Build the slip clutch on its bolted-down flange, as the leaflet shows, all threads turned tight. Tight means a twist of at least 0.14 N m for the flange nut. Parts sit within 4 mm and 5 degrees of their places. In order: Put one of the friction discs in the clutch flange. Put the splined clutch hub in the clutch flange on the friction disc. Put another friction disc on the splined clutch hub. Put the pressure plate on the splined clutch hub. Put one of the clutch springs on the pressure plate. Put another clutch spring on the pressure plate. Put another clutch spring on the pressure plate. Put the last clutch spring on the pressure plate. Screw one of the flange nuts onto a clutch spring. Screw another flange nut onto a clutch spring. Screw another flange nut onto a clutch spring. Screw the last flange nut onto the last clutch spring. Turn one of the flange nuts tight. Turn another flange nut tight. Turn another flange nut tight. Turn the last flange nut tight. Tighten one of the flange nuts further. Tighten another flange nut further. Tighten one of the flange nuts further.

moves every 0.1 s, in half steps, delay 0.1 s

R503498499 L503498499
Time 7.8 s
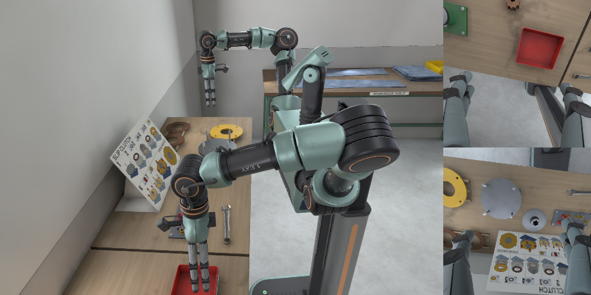C530 R480614563500600500506500400126t500425646i512574647m488574647e558564574 L478643373499600500494499600126t500575645i512426647m488426647e554563365

R503496499 L503496499
R502490501e498492499 L502490501e499492502
R502482501e499484502 L502482501e497482501
R503474499e499474502 L502474501e498474499
R504466500e499466502 L503466499e498466499
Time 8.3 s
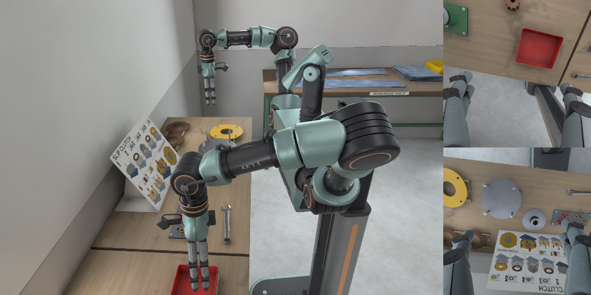C530 R479612563500600500506500400126t500425646i512574647m488574647e558562574 L478641373500600501494499600126t500575645i512426647m488426647e554561365

R504460500e500460500 L503460499e498460499
R503452499e499456497 L503452499e499456502
R503446499e499452493 L502446501e502454505
R502448501e498454495 L502448501e500456504
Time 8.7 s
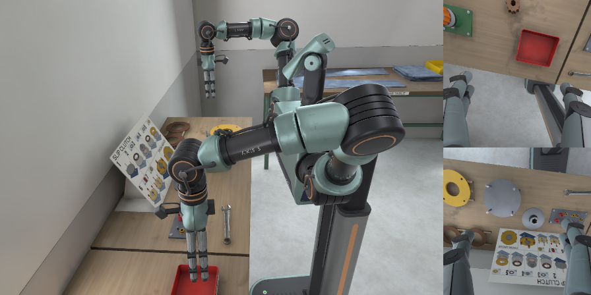C530 R480604563500600500506500400126t500425646i512574647m488574647e558554574 L478632373500600501494499600126t500575645i512426647m488426647e554553365

R502456501e498458499 L503456499e499458502
R502460501e497460501 L503460499e498460499
R503458499e500458500 L503458499e500458500
R503456499e498458499 L503456499e500458500
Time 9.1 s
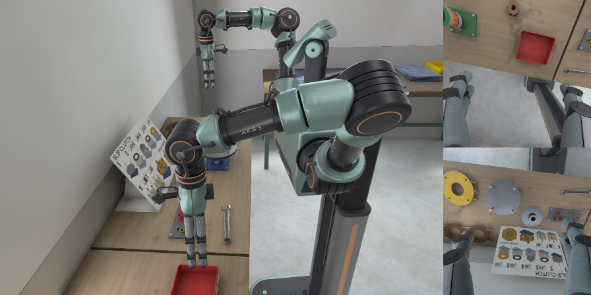C530 R480594563500600500506500400126t500425646i512574647m488574647e558544573 L478622373500600500494499600126t500575645i512426647m488426647e554543365

R503454499e499456497 L503454499e499456502
R503458499e498458499 L502458501e497458501
R502460501e499458502 L502460501e497458501
R502456501e499458502 L502456501e500458500
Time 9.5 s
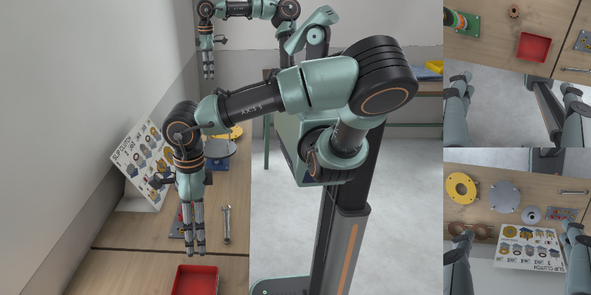C530 R480585563500600500506500400126t500425646i512574647m488574647e558535573 L478613373500600501494499600126t500575645i512426647m488426647e554534365

R502458501e500458500 L503456499e500458500
R504456500e498458499 L503454499e500458500
R504458500e500458500 L504458500e500458500
R503456499e500458500 L504458500e498458499
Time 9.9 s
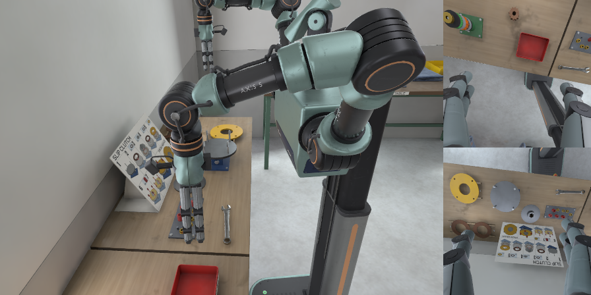C530 R480576563500600500506500400126t500425646i512574647m488574647e558526573 L478604373500600501494499600126t500575645i512426647m488426647e554525365

R503456499e498456499 L503456499e497456501
R503456499e498456499 L502456501e497456501
R502456501e498458499 L502456501e497456501
R502456501e498458499 L503456499e499458502
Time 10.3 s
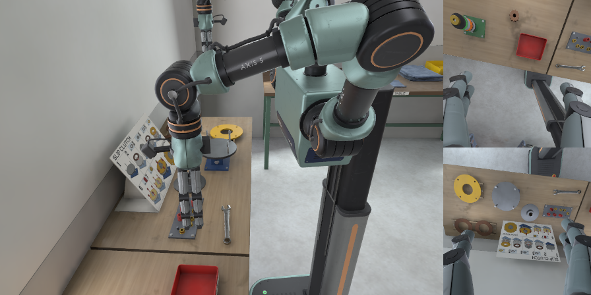C530 R480567563500600500506500400126t500425646i512574647m488574647e558517573 L478595373500600501494499600126t500575645i512426647m488426647e554516365

R504458500e500460500 L503458499e498460499
R504458500e500458500 L503460499e498460499
R503458499e500458500 L503458499e498458499
R503456499e498456499 L502456501e499456502
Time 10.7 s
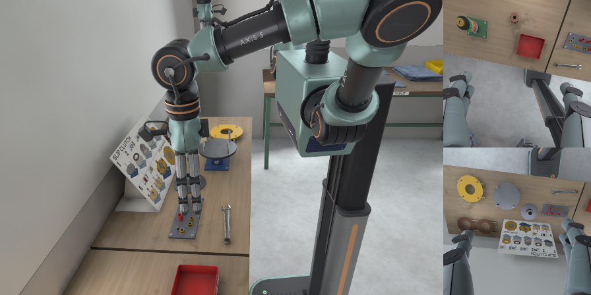C530 R480558563500600500506500400126t500425646i512574647m488574647e558508573 L478586373500600501494499600126t500575645i512426647m488426647e554507365

R503456499e498458499 L504456502e499458502
R502456501e498458499 L504456500e499458502
R502456501e498458499 L503456499e500458500
R504460500e499460502 L503460499e498460499
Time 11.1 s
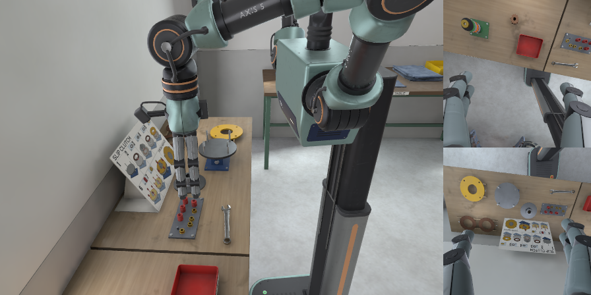C530 R479549563500600500506500400126t500425646i512574647m488574647e558499573 L478577373500600500494500600126t500575645i512426647m488426647e555498365

R504460500e499460502 L503460499e498458499
R503460499e499460502 L503462499e496458498
R503468499e497462505 L502468501e496460495
R503476499e499470506 L502474501e496470498
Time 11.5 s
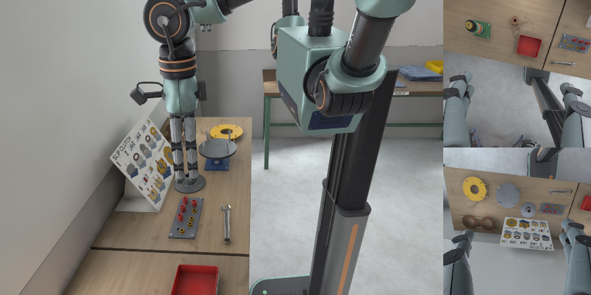C530 R480540563500600500506500400126t500425646i512574647m488574647e558491574 L478569373500600500494499600126t500575645i512426647m488426647e554490365

R502484501e499482502 L504484502e498482499
L504492500
hold
R504496500 L503496499
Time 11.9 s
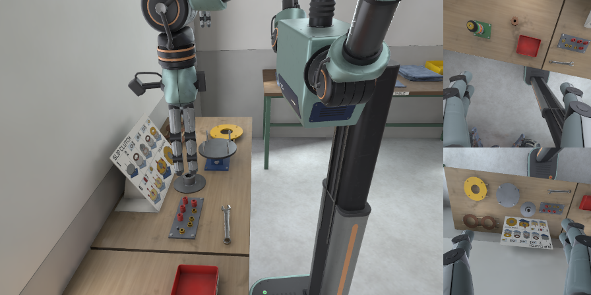C530 R479537563500600500506500400126t500425646i512574647m488574647e558486575 L478566373500600501494499600126t500575645i512426647m488426647e554485364

hold
hold
hold
R503498499
R501500498497498501500
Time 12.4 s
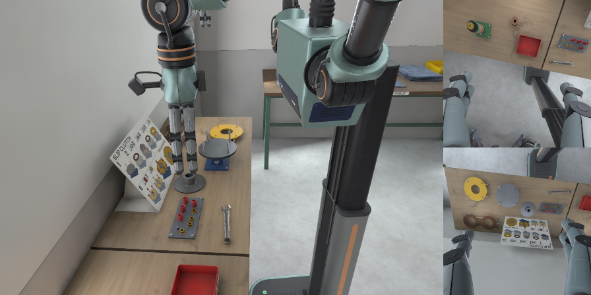C530 R480537563500600500506500400126t500425646i512574647m488574647e558487575 L478565373500600501494499600126t500575645i512426647m488426647e554485365

R500504496496494500500
R500508496494492499500
R499510493491490500500
R496512491488488501500
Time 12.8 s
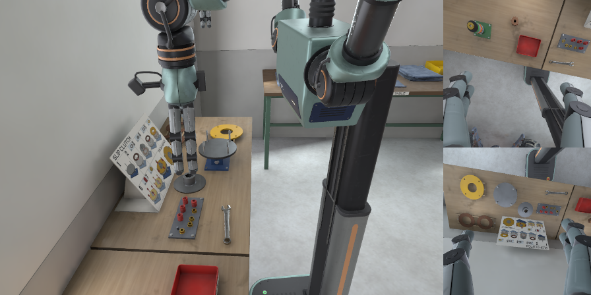C530 R479539562501600496510496401126t500425646i512574647m488574647e557487576 L478565373500600501494499600126t500575645i512426647m488426647e554485365

R495514488486484502500
R496516487486482502500
R495520484483480503500
R494522481480480503500
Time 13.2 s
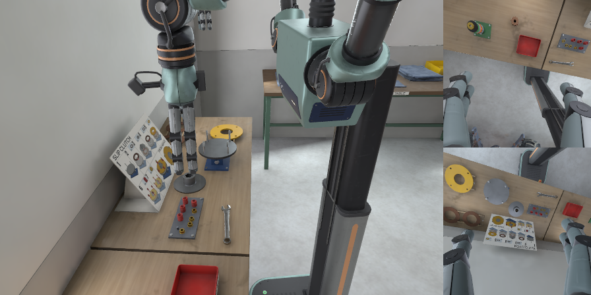C530 R477542559501599486522486403126t500425646i512574647m488574647e556490579 L478565373500600500494499600126t500575645i512426647m488426647e554485365

R491522478476476503500
R491524478475474505500
R492524476474474507500
R492524471470472510500
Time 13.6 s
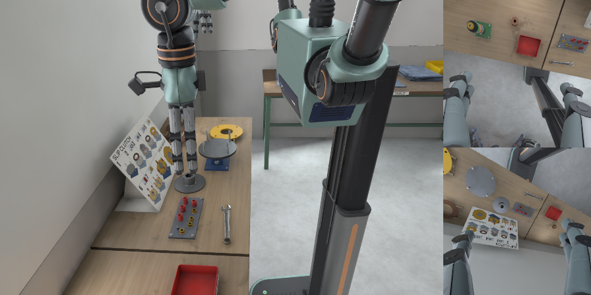C530 R475547554502595469539471413126t500425646i512574647m488574647e553495585 L478565373500600501494499600126t500575645i512426647m488426647e554485365

R491524469468472510500
R490522468467472512500
R491522466465470516500
R491520464461470518500
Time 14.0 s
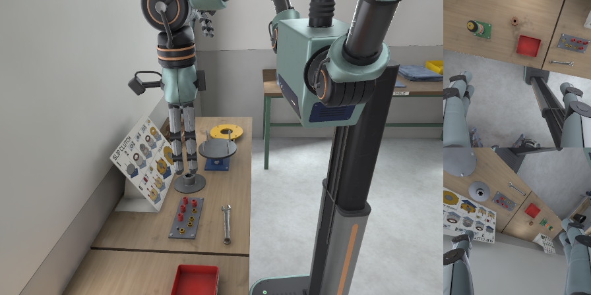C530 R472553547503585448559456432126t500425646i512574647m488574647e549504592 L478565373500600501494499600126t500575645i512426647m488426647e554485365

R491518464460474520500
R491516466458476521500
R491514464456476525500
R491510466457478527500
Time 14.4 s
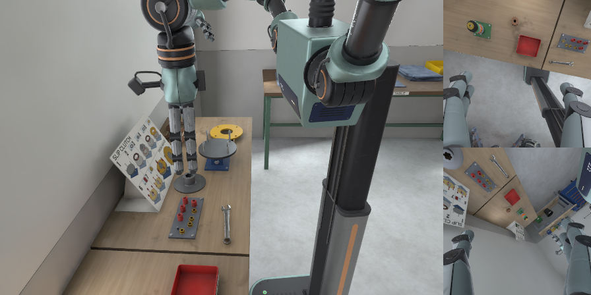C530 R470556539505567426577450460126t500425646i512574647m488574647e545517600 L478565373500600501494499600126t500575645i512426647m488426647e554485365

R491508466455482531500
R490506468452486532500
R489504469451490533500
R486502475452496536500
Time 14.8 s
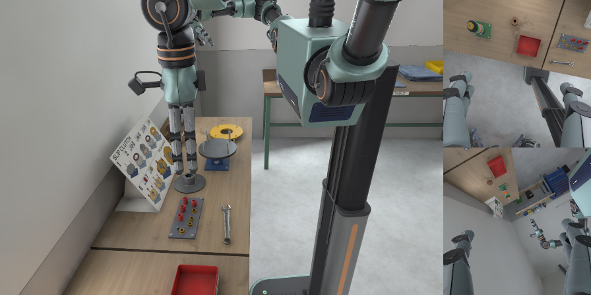C530 R467558531504538408591460487126t500425646i512574647m488574647e542533605 L478565373500600501494499600126t500575645i512426647m488426647e554485364

R482502477451502538500e495586509
R477504484452508536500e498568504
R471508492458518534500e499568502
R465514498460526534500e503576499
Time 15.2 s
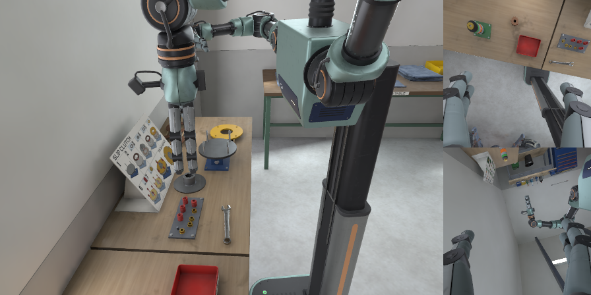C530 R462558527495504400598483494126t500425646i512574647m488574647e541550607 L478565373500600500494500600126t500575645i512426647m488426647e554485365

R461522507465532529500
R459534515471538526500
R457542523477544522500
R459552526485546517500
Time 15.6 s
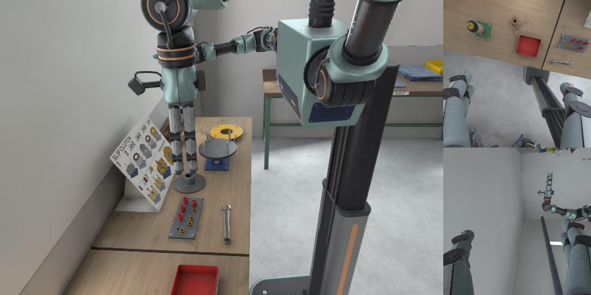C530 R452563529473476407596499472126t500425646i512574647m488574647e543566606 L478565373500600501494499600126t500575645i512426647m488426647e554485365

R461562532489548512500
R465574534494550508500
R472586537501552503500
R476600542507554495500
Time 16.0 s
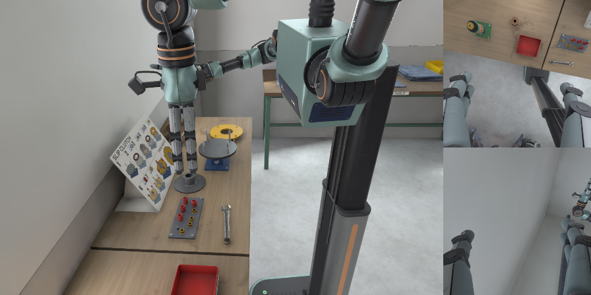C530 R442578537444467424580503440126t500425646i512574647m488574647e549579603 L478565373500600500494499600126t500575645i512426647m488426647e554485365

R483616543512552486500
R489642548516552472500
R494650546517544457500
R498640539511530443500
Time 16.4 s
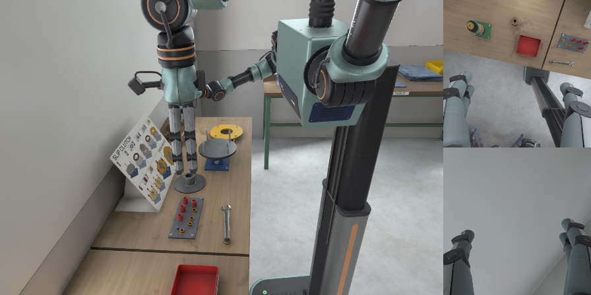C530 R438606548416484449552501415126t500425646i512574647m488574647e558589599 L478565373500600500494499600126t500575645i512426647m488426647e554485365

R499618533502520438500
R501598534494518436500
R505586534492520437500
R514580534488522435500
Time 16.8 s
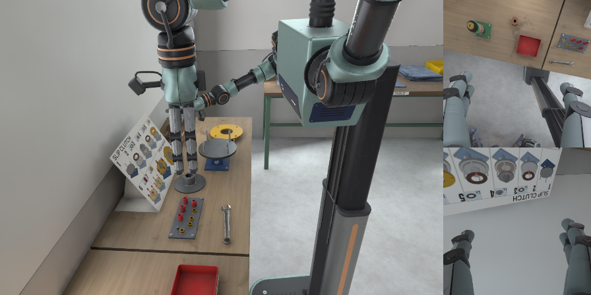C530 R437631556410523462534481408126t500425646i512574647m488574647e561589599 L478565373500600501494499600126t500575645i512426647m488426647e554485365

R524574537482528435500
R530566538477536436500
R533556537472542441500
R533542533468544448500
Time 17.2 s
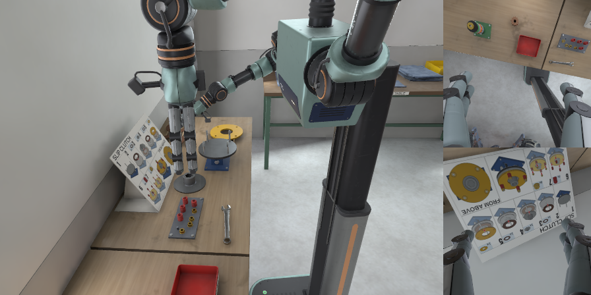C530 R442648564423559475499459409126t500425646i512574647m488574647e559586601 L478565373500600500494500600126t500575645i512426647m488426647e554485365

R531532527467548454500
R528524524470548462500
R529520522473548466500
R530518520473550466500
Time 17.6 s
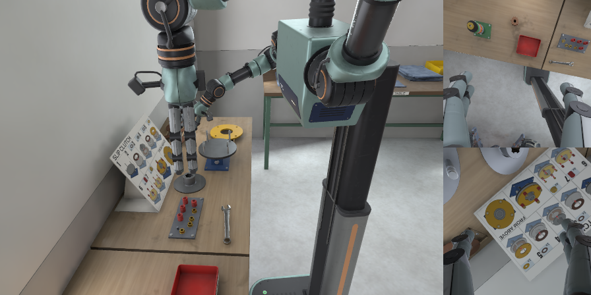C530 R448656570438576483454447428126t500425646i512574647m488574647e557584602 L478565373500600500494499600126t500575645i512426647m488426647e554485365

R528516519475550469500
R529512517478548473500
R531512518479548471500
R530510516482546473500
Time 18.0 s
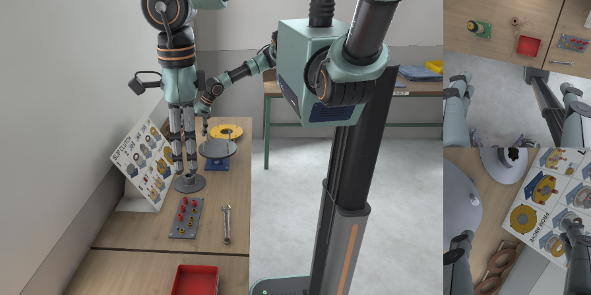C530 R455660574451587489422451461126t500425646i512574647m488574647e555582602 L478565373500600500494500600126t500575645i512426647m488426647e554485365

R529506513485546477500
R530504511485546477500
R529504513487544477500
R529502513490542479500
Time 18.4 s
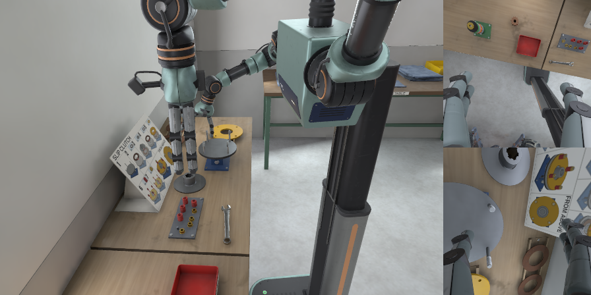C530 R461662577465593493407465496126t500425646i512574647m488574647e554582603 L478565373500600500494499600126t500575645i512426647m488426647e554485365

R530500511492540480500
R529498508494540481500
R527498509496538482500
R525498508495534484500
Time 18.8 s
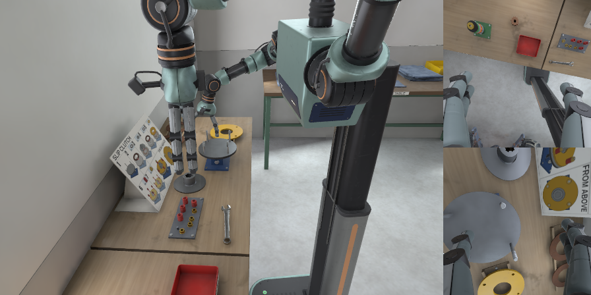C530 R467663580477597496406479526126t500425646i512574647m488574647e553580603 L478565373500600500494500600126t500575645i512426647m488426647e554485365

R525498508497534485500
R523496507498530486500
R522496505498528486500
R521494504499526488500
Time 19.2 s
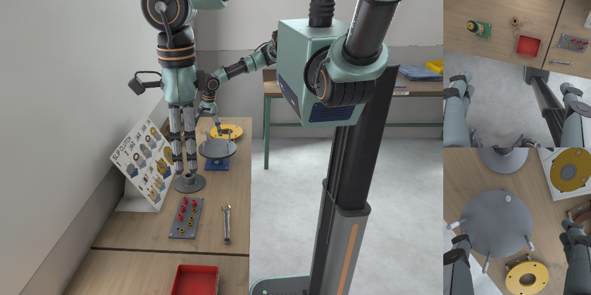C530 R472663582488599498413490548126t500425646i512574647m488574647e552581603 L478565373500600500494500600126t500575645i512426647m488426647e554485365

R520494506498524490500
R518496505500522491500
R516496504502518492500
R514494503501516494500
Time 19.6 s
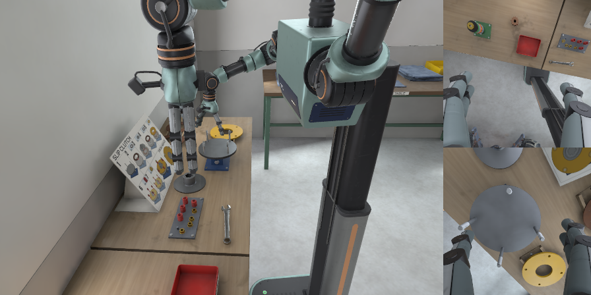C530 R475662583495600499422496563126t500425646i512574647m488574647e552580603 L478565373500600500494500600126t500575645i512426647m488426647e554485365

R513494502501514494500
R511496501501512494500
R508496502500508496500
R506498501499506497500
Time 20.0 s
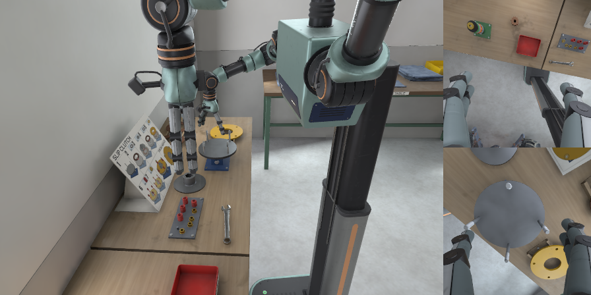C530 R477661583499600500429499570126t500425646i512574647m488574647e552580603 L478565373500600500494500600126t500575645i512426647m488426647e554485365

R504498500
hold
hold
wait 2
R505496498
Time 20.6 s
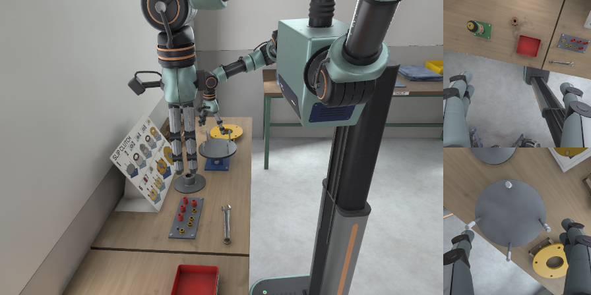C530 R478661584500600500430500571126t500425646i512574647m488574647e552580603 L478565373500600500494500600126t500575645i512426647m488426647e554485365

hold
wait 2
Rt500499499i500502499m500502499
Rt500492496i500508496m500508496
Rt500482489i500518490m500518490
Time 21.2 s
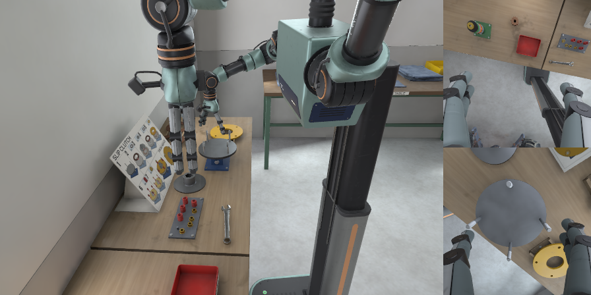C530 R478661583500600500430500571126t500425645i512574647m488574647e551579604 L478565373500600500494500600126t500575645i512426647m488426647e554485365

Rt500477483i500524485m500524485
Rt500480484i500521485m500521485
Rt500488489
hold
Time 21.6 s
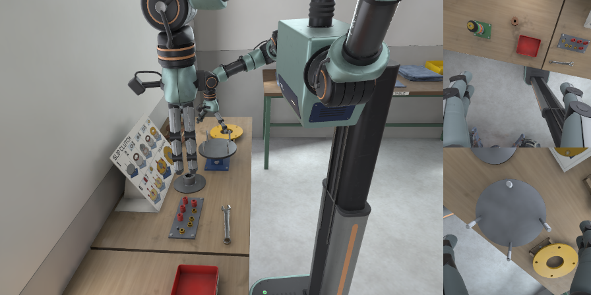C530 R478661583500600500430500571126t500403631i512596634m488596634e551579604 L478565373500600500494500600126t500575645i512426647m488426647e554485365

hold
hold
R499498515t500508507i500494504m500494504
R494498533t500511509i500494503m500494503
